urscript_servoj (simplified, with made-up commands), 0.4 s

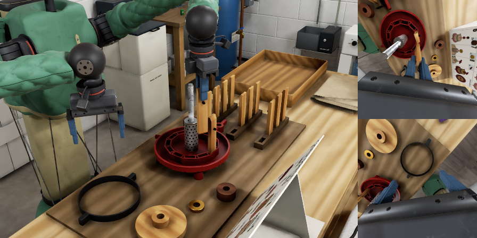R joints 107 55 -92 102 -78 99 -96, 768 -325 1095, 0 0 -100, -59 -81 0, 110. L joints 120 14 -113 74 122 -85 118, 883 -38 1141, 0 0 -100, 91 -42 0, 11. Torso joints 572. Camera 1528 -813 1629, -60 63 -49, 73 68 -3
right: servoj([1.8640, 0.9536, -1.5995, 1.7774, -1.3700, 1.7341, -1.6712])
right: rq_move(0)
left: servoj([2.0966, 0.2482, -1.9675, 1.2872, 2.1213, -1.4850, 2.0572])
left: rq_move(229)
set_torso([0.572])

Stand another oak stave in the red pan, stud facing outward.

right: servoj([1.8647, 0.9557, -1.5989, 1.7792, -1.3694, 1.7343, -1.6713])
left: servoj([2.0410, 0.2528, -1.9993, 1.3344, 2.0780, -1.4018, 2.1082])
left: rq_move(255)
